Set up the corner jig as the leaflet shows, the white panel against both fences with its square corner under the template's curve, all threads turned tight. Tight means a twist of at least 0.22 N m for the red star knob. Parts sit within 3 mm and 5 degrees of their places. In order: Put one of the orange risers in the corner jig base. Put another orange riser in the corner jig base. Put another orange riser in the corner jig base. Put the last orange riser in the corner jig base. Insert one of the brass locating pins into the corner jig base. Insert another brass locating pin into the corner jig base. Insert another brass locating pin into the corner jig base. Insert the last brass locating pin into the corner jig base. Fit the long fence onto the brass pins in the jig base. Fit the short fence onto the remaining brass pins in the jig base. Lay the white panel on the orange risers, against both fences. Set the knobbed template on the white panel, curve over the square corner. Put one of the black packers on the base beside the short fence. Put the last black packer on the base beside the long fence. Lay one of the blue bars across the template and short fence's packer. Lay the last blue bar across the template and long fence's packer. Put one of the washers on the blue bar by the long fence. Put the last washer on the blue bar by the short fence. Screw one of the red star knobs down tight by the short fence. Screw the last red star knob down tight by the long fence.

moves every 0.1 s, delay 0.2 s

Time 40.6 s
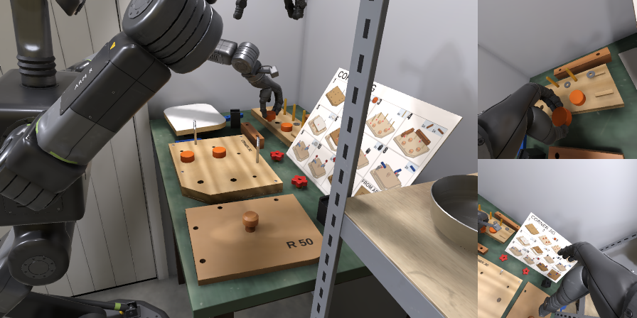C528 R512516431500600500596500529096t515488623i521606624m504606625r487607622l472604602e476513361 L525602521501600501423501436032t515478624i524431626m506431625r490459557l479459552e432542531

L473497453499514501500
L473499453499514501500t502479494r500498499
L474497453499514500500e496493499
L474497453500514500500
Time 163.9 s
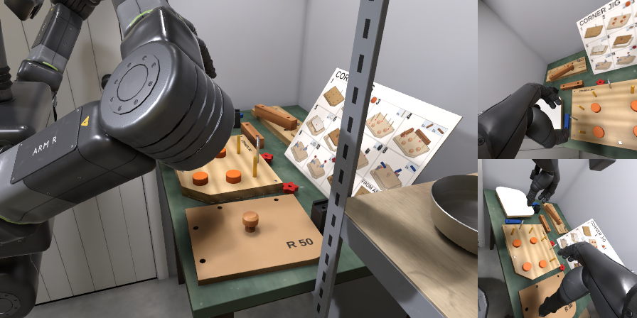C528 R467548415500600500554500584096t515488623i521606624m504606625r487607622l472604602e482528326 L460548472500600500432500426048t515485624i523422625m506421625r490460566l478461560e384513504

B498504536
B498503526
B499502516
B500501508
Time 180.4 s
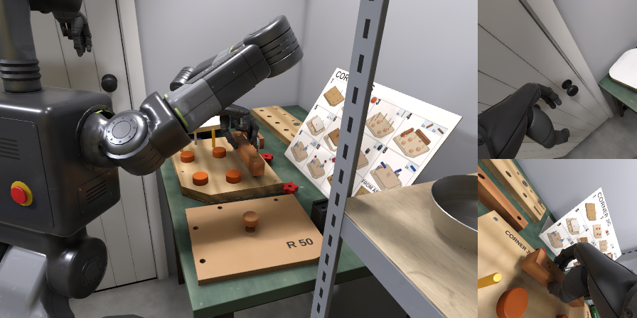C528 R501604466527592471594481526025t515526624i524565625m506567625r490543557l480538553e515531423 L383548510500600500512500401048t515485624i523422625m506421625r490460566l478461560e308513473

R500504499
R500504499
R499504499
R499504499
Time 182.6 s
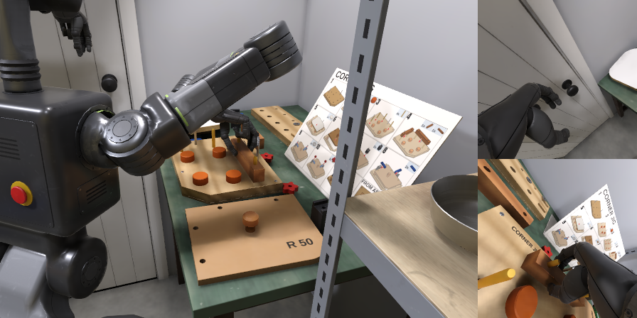C528 R501609466527592471594481526030t514523624i524567626m507569626r490543556l479538554e515534425 L383548510500600500512500401048t515485624i523422625m506421625r490460566l478461560e308513473

R500477500t501490500i500511500m500510500r500498505l500501504
R501466503501500501500t501493500r500499503
R502460508502500502500t500497500r500497504l500500503
R506467521504499505500r500498503l500500502
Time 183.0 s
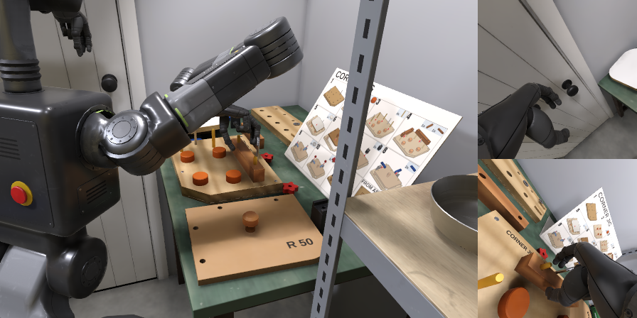C528 R502603466527592471594481526049t515515624i524578626m507579626r490542560l479538557e515532423 L383548510500600500512500401048t515485624i523422625m506421625r490460566l478461560e308513473

R510477535507498507500r500498503
R514488543509498509500t500501500r500500502e501502500
R514496546510497509500r500500502e501505504
R514500546510497509500e502509508
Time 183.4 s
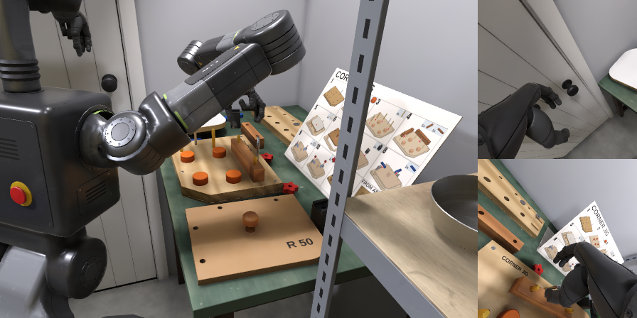C528 R505591478519596479595486527052t515513624i524580626m507581626r490540564l478539559e516528418 L383548510500600500512500401048t515485624i523422625m506421625r490460566l478461560e308513473

R514503545511498509500e502511510
R512512541510498509500l500500501e502513511
R510524535508498508500
R507530523506498505500
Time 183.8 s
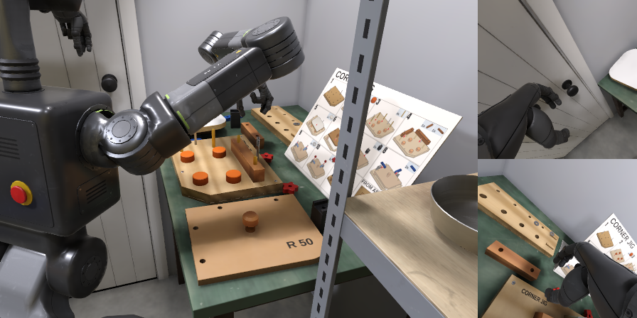C528 R511592498506600493596496528051t515514624i524580626m507581626r490540566l478539559e516531422 L383548510500600500512500401048t515485624i523422625m506421625r490460566l478461560e308512473

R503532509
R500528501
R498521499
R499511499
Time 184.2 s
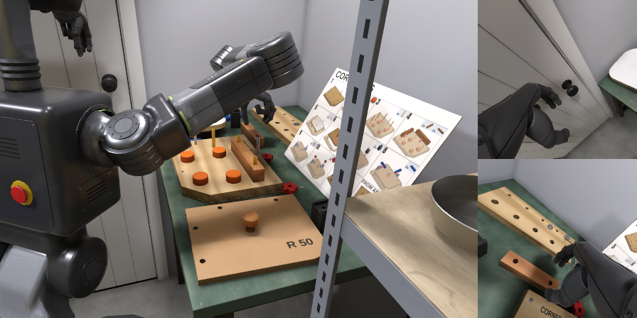C528 R513604506500600499595500530051t515514624i524580626m507581626r490540566l478539560e517538426 L383548510500600500512500401048t515485624i523422625m506421625r490460566l478461560e308512473

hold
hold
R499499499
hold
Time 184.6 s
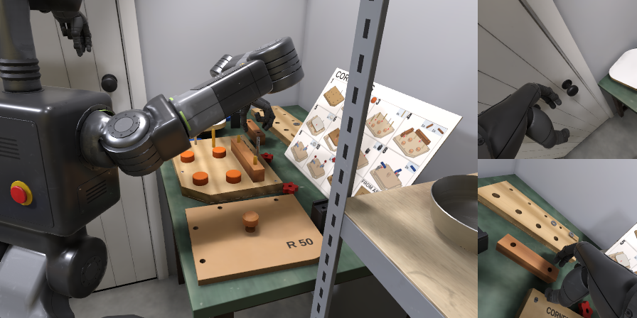C528 R513609506500600500595500530051t515514624i524580626m507581626r490540566l478539560e518541427 L383548510500600500512500401048t515485624i523422625m506421625r490460566l478461560e308512473

hold
R501495506500501500500
R503490515
R504487522500501500500
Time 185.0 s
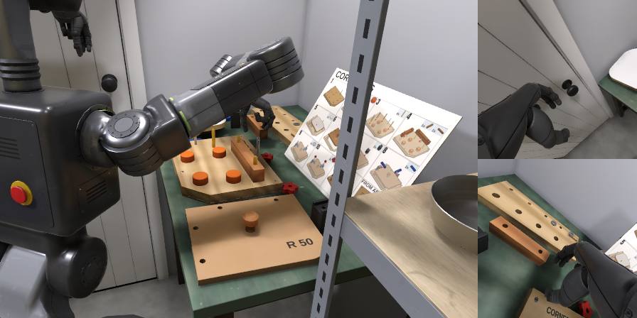C528 R513609507500600500595500530051t515514624i524580626m507581626r490540566l478539560e518541427 L383548510500600500512500401048t515485624i523422625m506421625r490460566l478461560e308512473

R505486525500501500500
R505493523
R504504517501501500500
R502510509
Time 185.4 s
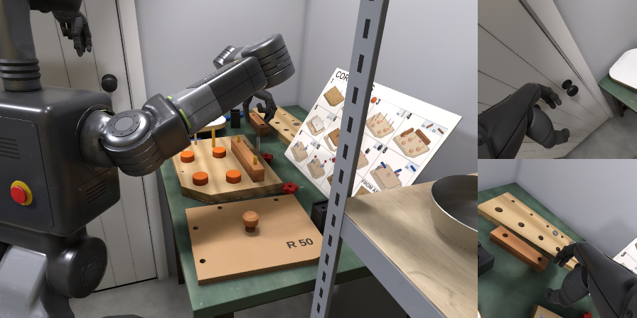C528 R516604516500600500596500529051t515514624i524580626m507581626r490540566l478539560e514540433 L383548510500600500512500401048t515485624i523422625m506421625r490460566l478461560e308512473

R500511503
R500507499
hold
hold
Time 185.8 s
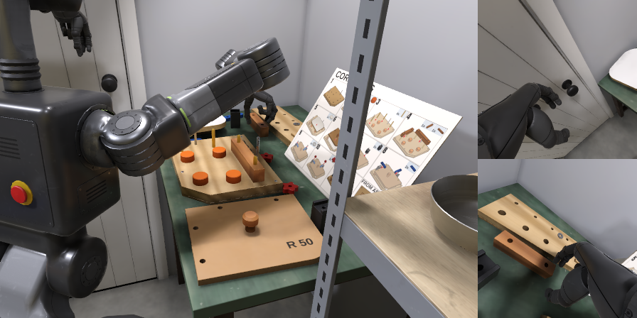C528 R516608520500600500596500528051t515514624i524580626m507581626r490540566l478539560e512543437 L383548510500600500512500401048t515485624i523422625m506421625r490460566l478461560e308512473

R499499499
R499499500
R501494508
R503488517
R504489523500501500500
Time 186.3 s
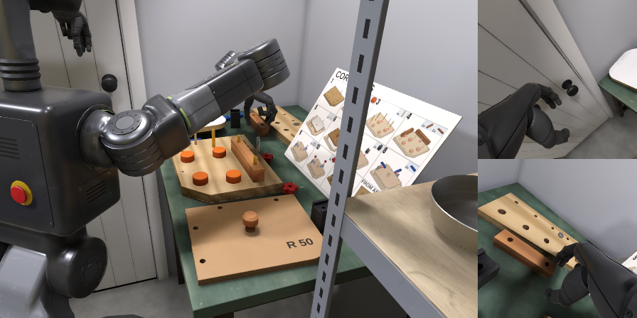C528 R517609520500600500596500528051t515514624i524580626m507581626r490540566l478539560e512543437 L383548510500600500512500401048t515485624i523422625m506421625r490460566l478461560e308512473

R504494524
R503503516
R501510506
R500509500
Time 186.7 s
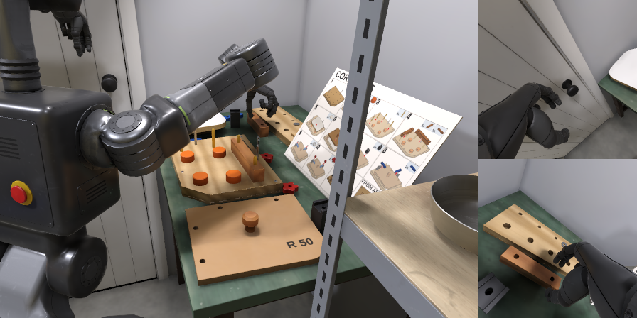C528 R519606530500600500596501527051t515514624i524580626m507581626r490540566l478539560e507545444 L383548510500600500512500401048t515485624i523422625m506421625r490460566l478461560e308512473

hold
hold
hold
R500506499500500499500t500502500i500498500m500498500
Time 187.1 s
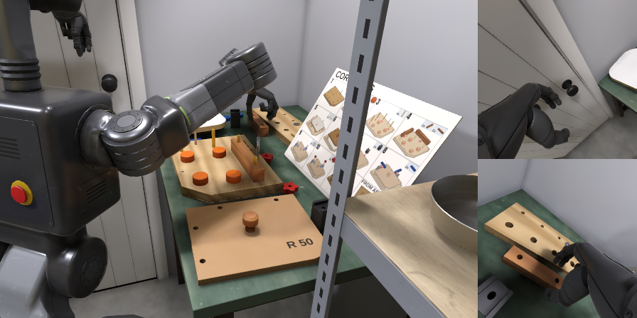C528 R519609531500600500596500527051t515514624i524580626m507581626r490540566l478539560e506547446 L383548510500600500512500401048t515485624i523422625m506421625r490460566l478461560e308512473

R500514499t500505500i500495500m500494500
R500517499i500495500e498504503
R500514499t500504500i500495500m500494500e498503503
R500507499t500504500i500494500m500494500e500504501
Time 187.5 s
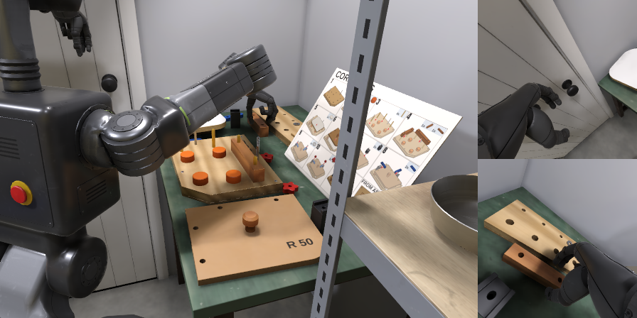C528 R519613531501600500596500527045t515517624i524577626m507577626r490540566l478539560e506548446 L383548510500600500512500401048t515485624i523422625m506421625r490460566l478461560e308512473

Rt500504500i500494500m500494500
Rt500504500i500494500m500494500
Rt500504500i500494500m500494500
Rt500504500i500494500m500494500
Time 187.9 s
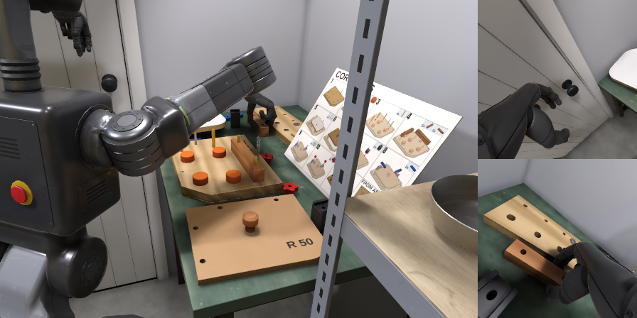C528 R519616531501600500596499527033t515521624i524570626m506569626r490540566l478539560e506549447 L383548510500600500512500401048t515485624i523422625m506421625r490460566l478461560e308512473

Rt500504500i500494500m500494500
Rt500506499i500497499m500497498l501500499
Rt501517496i499493497m499493496r500501498l501501498
Rt502527491i498489495m499489494r500500497l501500497
Rt503527491i498488496m499488495r500500497l501500497
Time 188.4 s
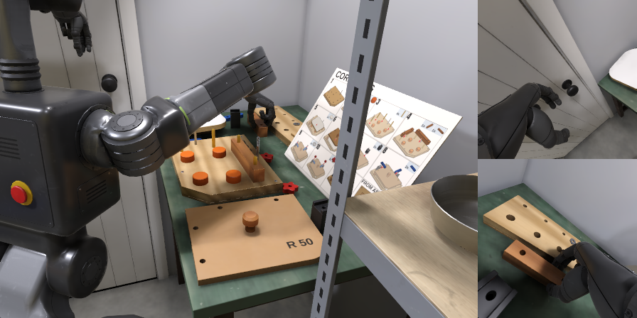C528 R519616531500600500596500527026t515523625i524565626m507564626r490540566l479539559e506549447 L383548510500600500512500401048t515485624i523422625m506421625r490460566l478461560e308512473

Rt503527491i498486496m499487495r500500497l501500497
Rr500500497
Rr500500497l500500498
R499497499m500486494r500500497l500500498
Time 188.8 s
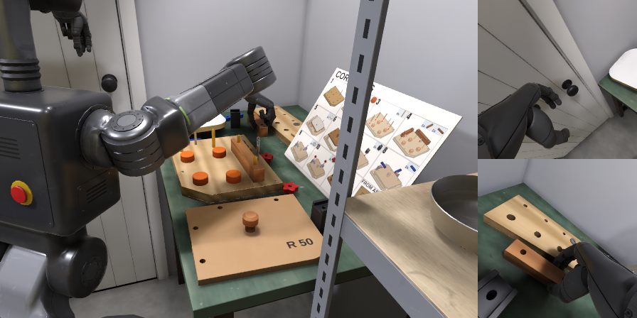C528 R519616531500600500596500527024t515525624i524565625m506565625r490540562l479539556e506549447 L383548510500600500512500401048t515485624i523422625m506421625r490460566l478461560e308512473

R499490499
R499481499r500501498l500501498
R500471499
R500465499
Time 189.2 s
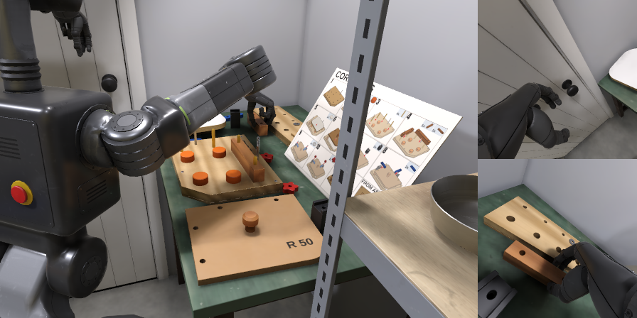C528 R519614531500600500596500527024t515525624i524565625m506564625r490540559l479539553e506549447 L383548510500600500512500401048t515485624i523422625m506421625r490460566l478461560e308512473

R498457497500498500500r500501499l500501499
R495455494500495500500
R490461488500490500500
R484472483500484500500r499501499l500501499
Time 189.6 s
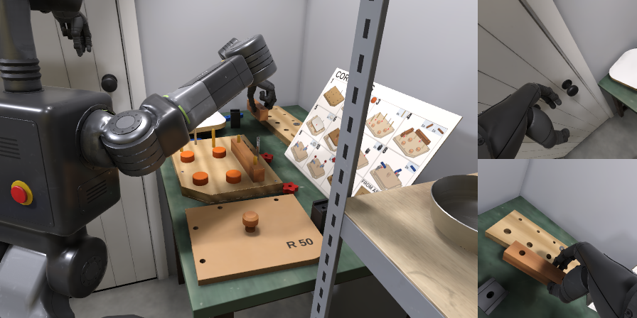C528 R518598530501600500596500529024t515525624i524565625m506564625r490541557l478541552e505542445 L383548510500600500512500401048t515485624i523422625m506421625r490460566l478461560e308512473

R483482480500482500500
R483489479500482500500
R483494480500481501500
R482495481500481501500
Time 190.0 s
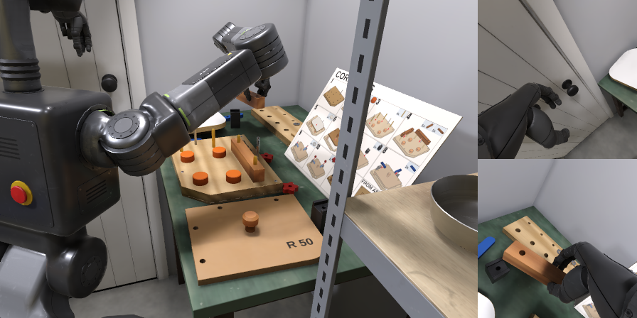C528 R512588523501600500587499550024t515525624i524565625m506564625r490542556l478542551e510536435 L383548510500600500512500401048t515485624i523422625m506421625r490460566l478461560e308512473

R482496480500482500500e512498477
R482496480499482500500
R482496480499481501500
R483495480500482501500
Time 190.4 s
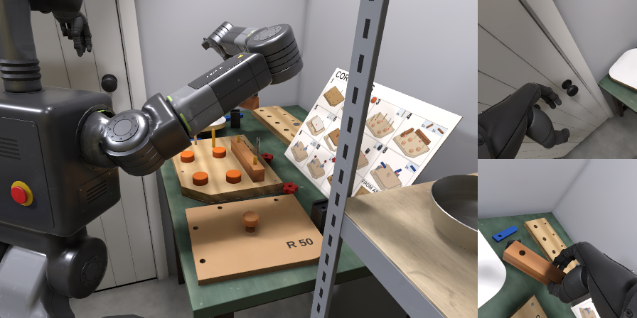C528 R505587515501600500569499572024t515525624i524565625m506564625r490542556l478542551e516535424 L383548510500600500512500401048t515485624i523422625m506421625r490460566l478461560e308513473

R483496480500482500500
R482496480500482500500
R482496480500482501500
R482496480500481501500
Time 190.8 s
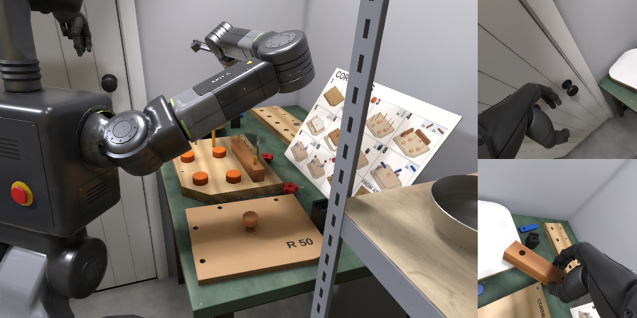C528 R497585507501600500547499588024t515525624i524565625m506564625r490542556l478542551e521536415 L383548510500600500512500401048t515485624i523422625m506421625r490460566l478461560e308513473

R482496480500481500500
R483496480500482500500e506504483
R482496480499482501500
R482495480499482501500t502527491m500487495r500501499
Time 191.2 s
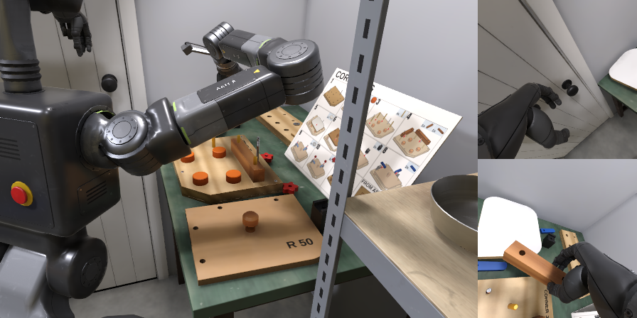C528 R489584499501600501521499598024t515525624i524565625m506564625r490542556l478542551e525540407 L383548510500600500512500401048t515485624i523422625m506421625r490460566l478461560e308513473

R482496480500481501500
R483497481500481500500
R484498482500483500500
R485500483500485501500
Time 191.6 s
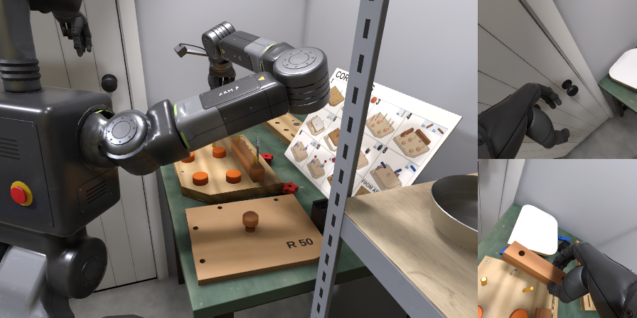C528 R482583490500600500493500600024t515525624i524564625m507564625r490543556l478542551e527542401 L383548510500600500512500401048t515485624i523422625m506421625r490460566l478461560e308513473

R487508486500488501500
R491515490499492500500
R495517495499495500500e501503498
R498514498
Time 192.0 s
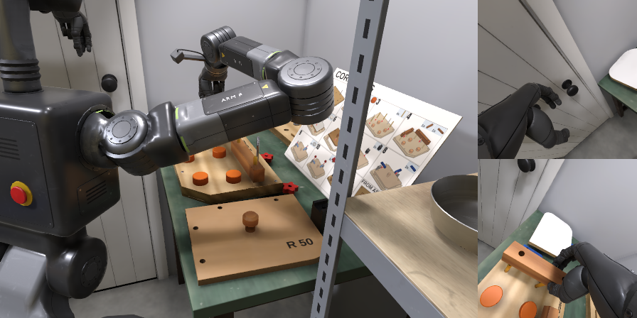C528 R476586484500600501473499596024t515525624i524564625m507564625r490543555l478542551e528546397 L383548510500600500512500401048t515485624i523422625m506421625r490460566l478461560e308513473

R499507500
hold
hold
hold
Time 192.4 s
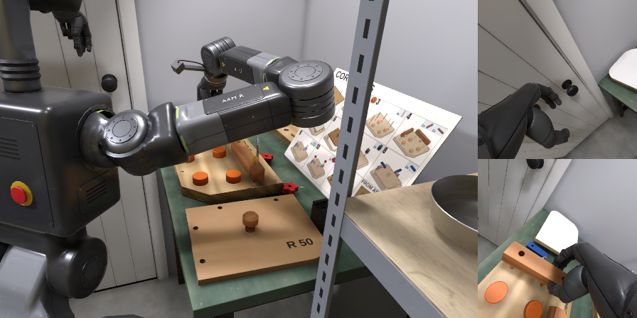C528 R475591484500600500470500595024t515525624i524564625m507564625r490543555l478542551e529547397 L383548510500600500512500401048t515485624i523422625m506421625r490460566l478461560e308513473

Rt504527491m498487495l501498502
hold
hold
Rt503527491l502498502
Rt502527491
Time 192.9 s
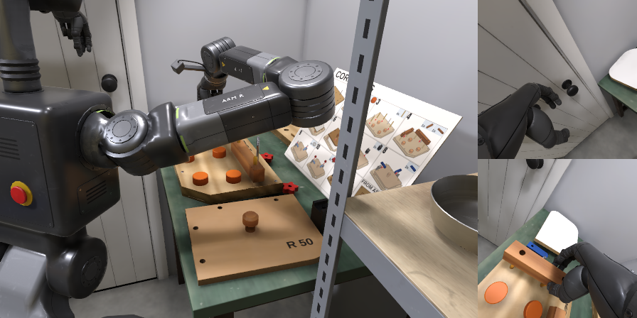C528 R475591484500600500470500595024t515525624i524565626m506564625r490543556l478540552e529547397 L383548510500600500512500401048t515485624i523422625m506421625r490460566l478461560e308513473

hold
hold
hold
hold
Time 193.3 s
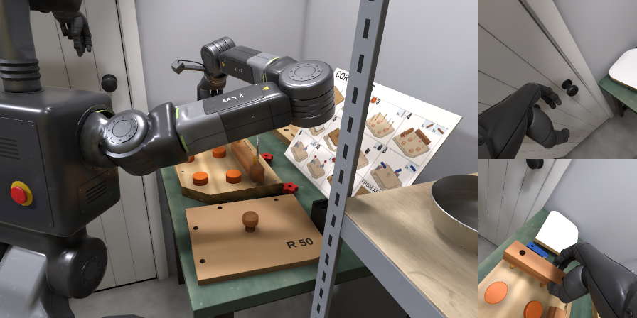C528 R475591484500600500470500595024t515525624i524565626m506564625r490543556l480538553e529547397 L383548510500600500512500401048t515485624i523422625m506421625r490460566l478461560e308513473

R499499499500500501500
R499500500500499502500
R499501501499499503500
R499502501499499503500
R499501501
R499499500500499501500
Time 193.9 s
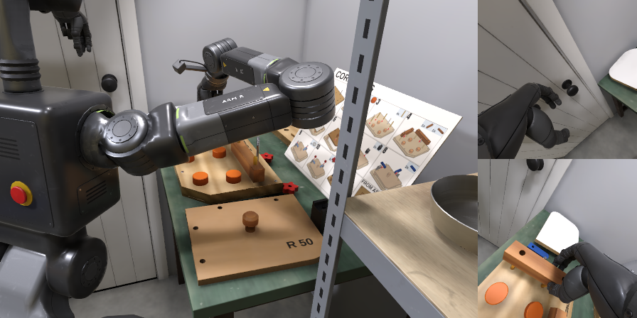C528 R475591484497600499469500595024t515525624i524565626m506564625r490543556l480538553e529548397 L383548510500600500512500401048t515485624i523422625m506421625r490460566l478461560e308513473

R499500499
R499502499
R499504499
R499504499
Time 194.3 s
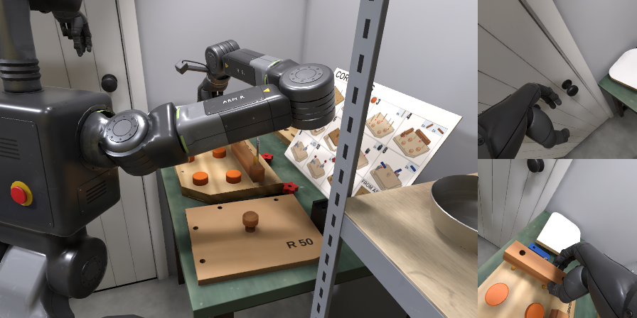C528 R475592484495600499468500595024t515525624i524565626m506564625r490543556l480538553e529548397 L383548510500600500512500401048t515485624i523422625m506421625r490460566l478461560e308513473

R499504499
R499504500
R500504500
R500504499
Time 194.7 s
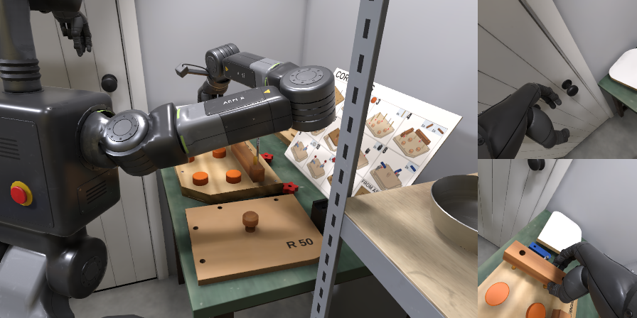C528 R475594484495600499468500595024t515525624i524565626m506564625r490543556l480538553e529549397 L383548510500600500512500401048t515485624i523422625m506421625r490460566l478461560e308513473

R499504499
R499504499
R499504499
R499504500
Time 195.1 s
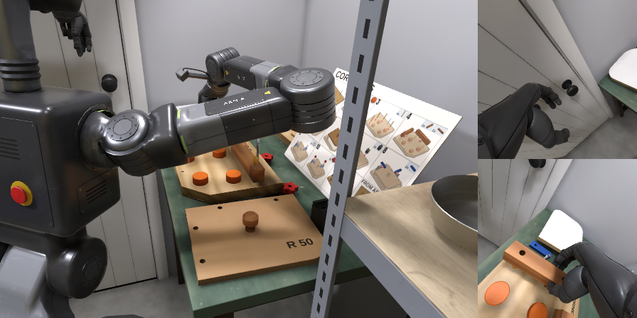C528 R475597484495600499468500595024t515525624i524565626m506564625r490543556l480538553e530550397 L383548510500600500512500401048t515485624i523422625m506421625r490460566l478461560e308513473

R499504500
R499504499
R499504499
R500504499
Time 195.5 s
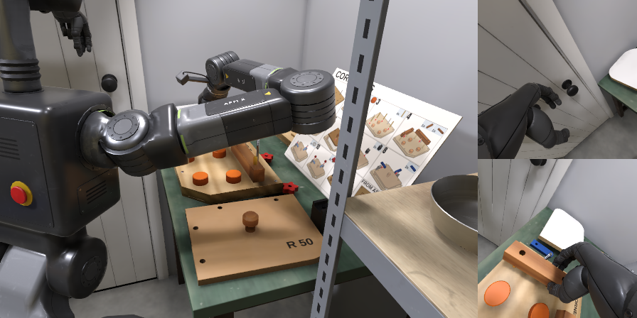C528 R475599484495600499468500595024t515525624i524565626m506564625r490543556l480538553e530551397 L383548510500600500512500401048t515485624i523422625m506421625r490460566l478461560e308513473

R500504499
R499504499
R499504500
R499504500
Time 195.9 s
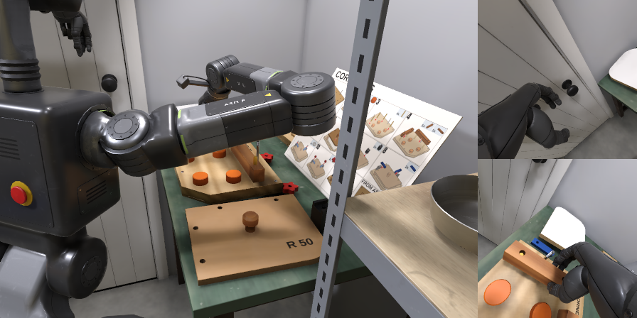C528 R475601484496600499468500595024t515525624i524565626m506564625r490543556l480538553e530552397 L383548510500600500512500401048t515485624i523422625m506421625r490460566l478461560e308513473

R499504499
R499504499
R499504499
R499504499
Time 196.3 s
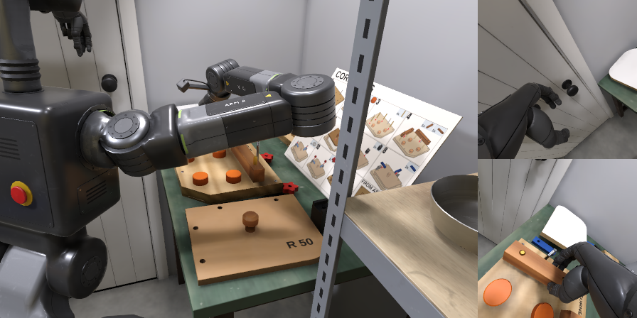C528 R475604484495600499468500595024t515525624i524565626m506564625r490543556l480538553e530552398 L383548510500600500512500401048t515485624i523422625m506421625r490460566l478461560e308513473

R499504499
R499504500
R500504500
R500504499
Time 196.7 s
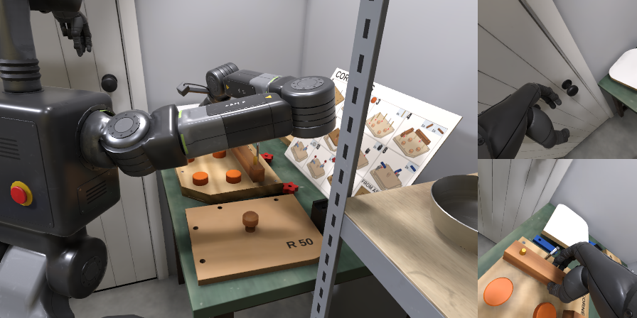C528 R475606484495600499468500595024t515525624i524565626m506564625r490543556l480538553e530553398 L383548510500600500512500401048t515485624i523422625m506421625r490460566l478461560e308513473

R499504499
R499504499
R499503499
hold
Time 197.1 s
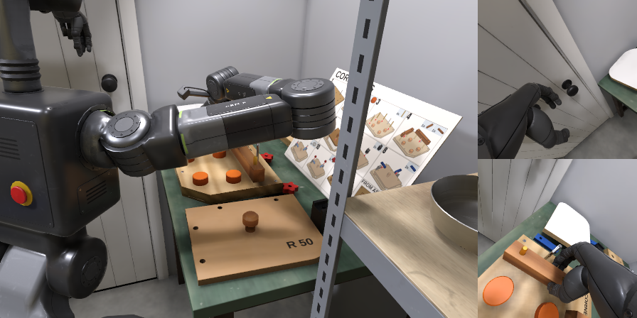C528 R475608484495600499468500595024t515525624i524565626m506564625r490543556l480538553e530554398 L383548510500600500512500401048t515485624i523422625m506421625r490460566l478461560e308513473

R499499500500500500500
hold
hold
hold
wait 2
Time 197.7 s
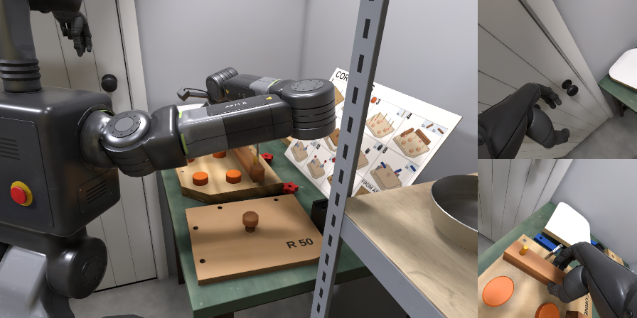C528 R475609484496600499468499595024t515525624i524564626m506564625r490543556l480538553e530554398 L383548510500600500512500401048t515485624i523422625m506421625r490460566l478461560e308513473

R500498499t502525492i498487496m500488495l500500501
Rt501511497i499494498m500495498
Rt500499500i500501500m499500500l501500500
Rt500499500m500501500l501500500
Rt500499500i500502500m500502500
R499497500t500499500i500502500m500502500
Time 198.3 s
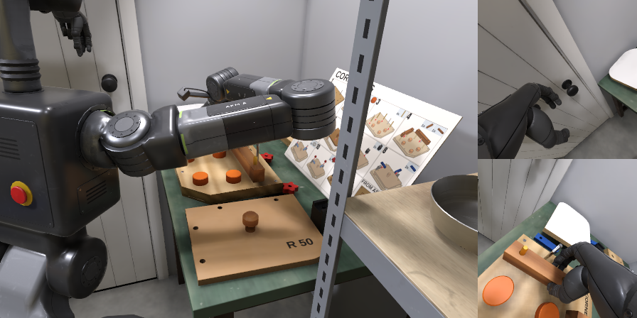C528 R475609484496600499468499595026t515524624i524565626m506565626r490543556l479538554e530554398 L383548510500600500512500401048t515485624i523422625m506421625r490460566l478461560e308513473

R499488500t500497500i500504500m500504500
R499477500t500494500i500508500m500508500r500498504l500500503
R500467501t500496500i500506500r500499503
R500462504502501502500t500499500r500498507
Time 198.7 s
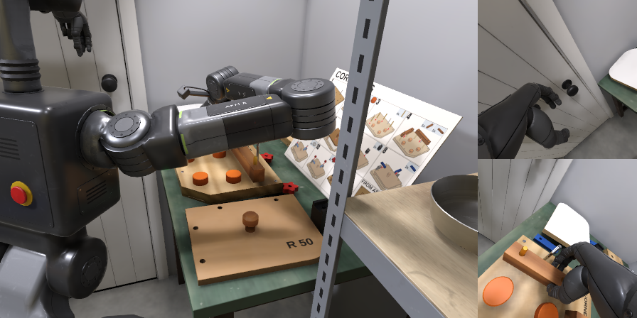C528 R475607484495600499468499595031t515522624i524568626m506568626r490543556l479538554e530554398 L383548510500600500512500401048t515485624i523422625m506421625r490460566l478461560e308513473

R503464514506502505500r500499504l500500502
R506471525511503508500
R508476531513503510500t500501500r500500502e500501501
R509479531514503511500r500500502l501501501e500502501
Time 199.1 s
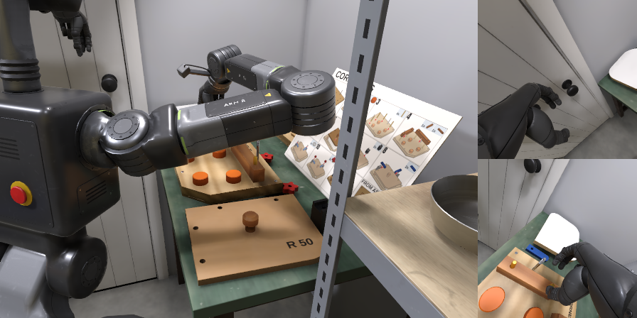C528 R476592487492600504470494595041t515518624i524574626m506575626r490540562l479538557e530551397 L383548510500600500512500401048t515485624i523422625m506421625r490460566l478461560e308512473

R508479531514504510500r500500502
R508480531515504510500r500500502l500501501
R507481530514503510500r500500502
R507484528513503510500l500500501
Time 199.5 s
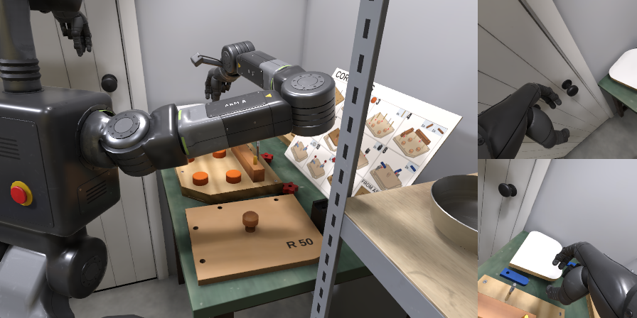C528 R479583502478595524477471593040t515519624i524574626m506575626r490540564l479539559e530552398 L383548510500600500512500401048t515485624i523422625m506421625r490460566l478461560e308512473

R505495522510503508500
R503507514507502505500
R501508506504501502500
hold
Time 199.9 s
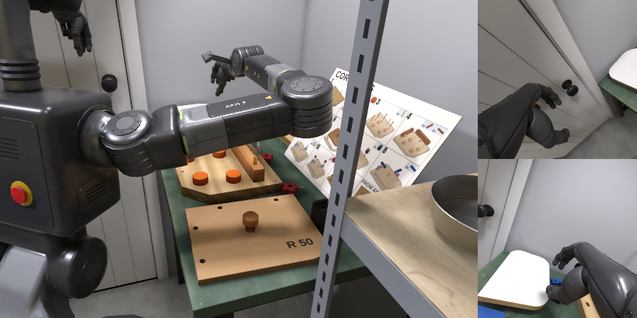C528 R482577514467585541486453587040t515519624i524574626m506575626r490540566l479539560e530555401 L383548510500600500512500401048t515485624i523422625m506421625r490460566l478461560e308512473

hold
R499499499
hold
Rt500497501i499505501m500496498
